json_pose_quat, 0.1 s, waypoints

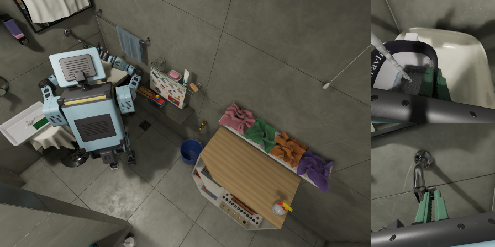R 698 -23 343, 80 59 -7, 59 -80 0, 8. L 663 -13 162, 53 -55 -64, -80 -59 -15, 6. Base. Camera -931 -338 1549, 46 -22 -86, -29 -95 9
{"right": {"position": [0.698, -0.023, 0.343], "rotation": [0.213, -0.693, -0.229, -0.649], "gripper": 0.008}, "left": {"position": [0.663, -0.013, 0.162], "rotation": [0.128, 0.795, -0.436, 0.402], "gripper": 0.006}, "base": [0.000, 0.000, 0.000]}

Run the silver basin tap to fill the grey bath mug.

{"right": {"position": [0.698, -0.024, 0.336], "rotation": [0.214, -0.701, -0.233, -0.639], "gripper": 0.000}, "left": {"position": [0.662, -0.011, 0.163], "rotation": [0.130, 0.792, -0.440, 0.402], "gripper": 0.000}}
